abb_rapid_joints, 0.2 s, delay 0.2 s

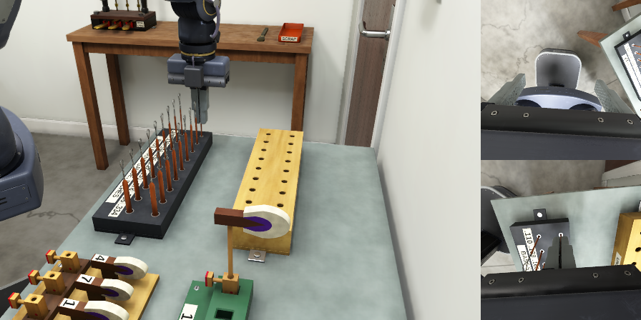R joints 19 25 15 102 -32 56 152, 450 -294 72, 0 0 -100, 65 -76 -1, 1. L joints -42 24 2 83 -15 88 46, 378 -5 286, 0 0 -100, 0 -100 0, 110. Torso joints 468. Camera 23 -953 417, 54 68 -50, 78 -63 0
T_ROB_R: MoveAbsJ [19.4,25.3,14.8,101.6,-31.9,56.2,151.8], vmax, fine, tool0;
T_ROB_R: g_MoveTo 1.2;
T_ROB_L: MoveAbsJ [-42.3,23.7,1.6,82.7,-15.0,87.9,46.3], vmax, fine, tool0;
T_ROB_L: g_MoveTo 110.0;
Set_torso [468.2];

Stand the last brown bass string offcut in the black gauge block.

T_ROB_R: MoveAbsJ [20.0,25.3,15.5,102.1,-32.8,55.6,152.5], vmax, fine, tool0;
T_ROB_R: g_MoveTo 24.2;
T_ROB_L: MoveAbsJ [-42.4,23.7,1.6,82.6,-15.0,88.0,46.3], vmax, fine, tool0;
